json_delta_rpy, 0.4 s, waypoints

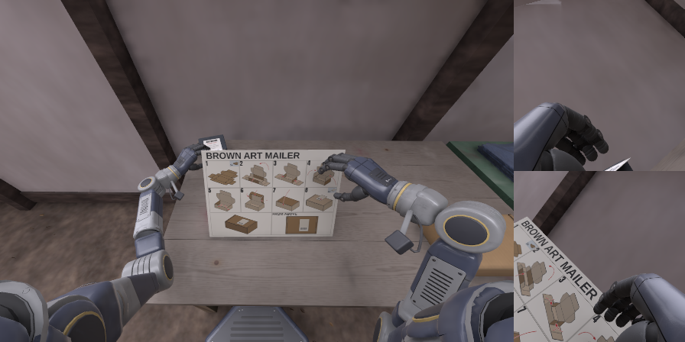R 402 -188 256, 47 32 -82, 67 47 57, 58, tips 15 10 125, 21 83 126, 4 84 126, -12 84 122, -27 86 109. L 665 201 90, 64 -58 -50, -37 33 -87, 30, tips 15 -24 124, 21 -69 125, 4 -69 125, -12 -70 122, -28 -72 109. Base. Head 0 48. Camera 112 0 625, 67 0 -75, 0 -100 0

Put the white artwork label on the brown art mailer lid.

{"right": {"position": {"x": -0.2, "y": 0.0, "z": 0.0}, "thumb": {"thumb_x": 0.1, "thumb_y": -0.2, "thumb_z": 0.0}, "index": {"index_x": 0.2, "index_y": 0.2, "index_z": -0.7}, "middle": {"middle_x": 0.0, "middle_y": -0.1, "middle_z": 0.0}, "ring": {"ring_x": 0.0, "ring_y": -0.2, "ring_z": 0.0}, "little": {"little_x": 0.0, "little_y": 0.1, "little_z": 0.0}}, "left": {"position": {"x": 29.6, "y": -7.4, "z": -11.0}, "rotation": {"roll": 0.0, "pitch": 0.0, "yaw": 0.8}, "thumb": {"thumb_x": 0.1, "thumb_y": 0.3, "thumb_z": 0.1}, "index": {"index_x": 0.0, "index_y": -0.2, "index_z": -0.4}, "middle": {"middle_x": 0.0, "middle_y": 0.0, "middle_z": -0.3}, "ring": {"ring_x": 0.0, "ring_y": 0.1, "ring_z": 0.0}, "little": {"little_x": 0.1, "little_y": 0.2, "little_z": 0.0}}, "base": {"forward": 0.0, "left": -0.1, "turn_left": 0.0}, "head": {"pan": -0.1, "tilt": 0.0}}
